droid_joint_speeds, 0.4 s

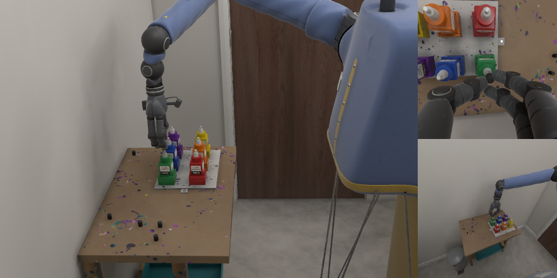R joints 111 36 -116 109 -67 14 77, 733 -154 162, -2 10 -99, 10 99 10, 0, tips 0 -10 176, 15 17 178, -15 5 176. Torso joints 721. Base. Camera 412 1325 946, 9 -88 -46, -100 -7 -6

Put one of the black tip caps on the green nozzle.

[-0.03, -0.01, -0.01, -0.02, 0.00, 0.00, -0.01, 1.00, 0.000, 0.000, 0.000, 0.000, 0.000, 0.000, 0.000, 0.000, 0.000, 0.000, 0.000, 0.000, 0.000]
